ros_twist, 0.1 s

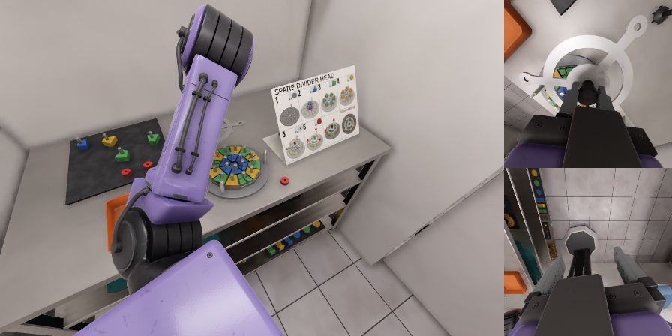R 389 -170 384, 0 0 -100, 0 -100 0, 94. L 356 656 180, 0 -1 -100, 83 56 -1, 35. Base. Head 52 48. Camera 100 63 628, 41 53 -74, 79 -62 0

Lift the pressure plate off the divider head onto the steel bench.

right_twist: {linear: {x: 0.000, y: 0.000, z: 0.000}, angular: {x: 0.00, y: 0.00, z: 0.00}}
right_gripper: {position: 0.094}
left_twist: {linear: {x: -0.056, y: 0.221, z: -0.050}, angular: {x: 0.00, y: 0.04, z: 0.08}}
left_gripper: {position: 0.025}
cmd_vel: {linear: {x: 0.000, y: 0.000}, angular: {z: 0.00}}
head: {pan: 0.00, tilt: 0.00}
